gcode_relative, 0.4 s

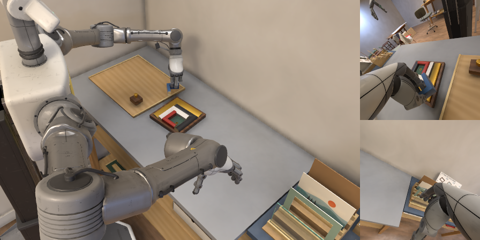R 428 -419 377, 0 0 -100, 100 0 0, 104, tips 9 -10 133, 25 112 135, 6 113 135, -11 113 131. L 640 348 121, 3 8 -100, 29 95 8, 9, tips 16 -38 134, 26 -63 135, 7 -63 136, -11 -46 61. Base. Camera 80 -916 1194, 31 65 -69, 91 -42 1

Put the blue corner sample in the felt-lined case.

T2 G91 G1 X-15.4 Y-74.6 Z-1.2 A-0.5 B0.0 C-24.7 S0.0
T2 M100 (middle) -0.5 1.0 -1.2
